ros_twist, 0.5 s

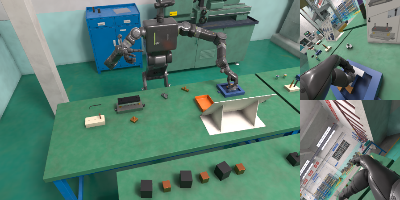R 522 -279 477, 56 82 13, 81 -57 11, 96, tips 15 -12 123, 21 106 124, 4 106 125, -13 107 122, -28 104 102. L 502 494 72, 12 4 -99, -56 -82 -10, 4, tips 15 -37 124, 24 -55 125, 6 -58 126, -9 -40 59, -20 -38 54. Base. Camera 1680 -432 1081, -75 14 -65, 21 98 -2

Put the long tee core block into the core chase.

right_twist: {linear: {x: 0.000, y: 0.000, z: 0.000}, angular: {x: 0.00, y: 0.00, z: 0.00}}
right_gripper: {position: 0.096}
right_thumb: {thumb_x: 0.000, thumb_y: 0.000, thumb_z: 0.000}
right_index: {index_x: 0.000, index_y: 0.000, index_z: 0.000}
right_middle: {middle_x: 0.000, middle_y: 0.000, middle_z: 0.000}
right_ring: {ring_x: 0.000, ring_y: 0.000, ring_z: 0.000}
right_little: {little_x: 0.000, little_y: 0.000, little_z: 0.000}
left_twist: {linear: {x: 0.000, y: 0.001, z: -0.019}, angular: {x: 0.01, y: 0.00, z: -0.02}}
left_gripper: {position: 0.000}
left_thumb: {thumb_x: 0.000, thumb_y: 0.000, thumb_z: 0.000}
left_index: {index_x: 0.000, index_y: 0.000, index_z: 0.000}
left_middle: {middle_x: 0.000, middle_y: 0.000, middle_z: 0.000}
left_ring: {ring_x: 0.000, ring_y: 0.000, ring_z: 0.000}
left_little: {little_x: 0.000, little_y: 0.000, little_z: 0.000}
cmd_vel: {linear: {x: 0.000, y: 0.000}, angular: {z: 0.000}}
